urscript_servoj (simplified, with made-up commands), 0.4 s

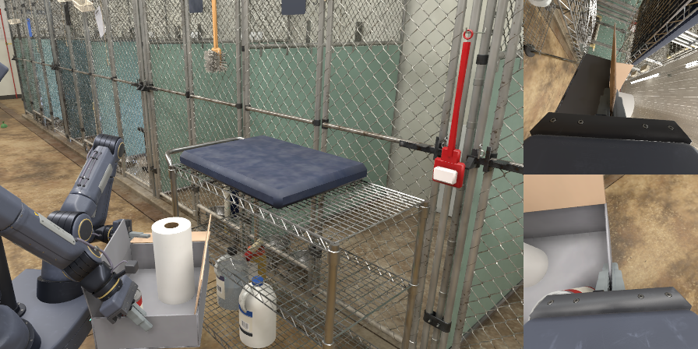R joints -27 21 5 136 -98 30 -72, 399 -73 691, 59 9 -80, 15 -99 0, 4. L joints 84 38 -15 140 70 99 -98, 248 341 704, 97 -23 8, -3 21 98, 3. Torso joints 248. Camera 758 -886 1371, -9 94 -33, 100 9 0
right: servoj([-0.4705, 0.3617, 0.0906, 2.3786, -1.7145, 0.5319, -1.2533])
right: rq_move(246)
left: servoj([1.4713, 0.6577, -0.2536, 2.4435, 1.2220, 1.7297, -1.7154])
left: rq_move(248)
set_torso([0.248])

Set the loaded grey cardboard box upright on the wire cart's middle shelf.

right: servoj([-0.4699, 0.3294, 0.0955, 2.3698, -1.6434, 0.5209, -1.3263])
right: rq_move(255)
left: servoj([1.4690, 0.6174, -0.2584, 2.4546, 1.2156, 1.7301, -1.6961])
left: rq_move(255)
set_torso([0.207])
